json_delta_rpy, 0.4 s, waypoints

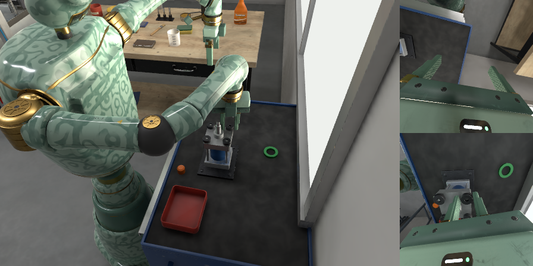R 486 36 145, 0 0 -100, 98 19 0, 30. L 376 333 222, 0 0 -100, 0 100 0, 110. Base. Camera 575 -636 795, -19 68 -71, 97 22 -5

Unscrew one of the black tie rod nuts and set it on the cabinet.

{"right": {"position": {"x": 0.1, "y": -1.0, "z": -0.6}, "rotation": {"roll": 0.0, "pitch": 0.0, "yaw": -40.7}, "grip": 0.13}, "left": {"position": {"x": 0.0, "y": -0.3, "z": 0.0}}, "base": {"forward": 0.0, "left": 0.1, "turn_left": 0.0}}
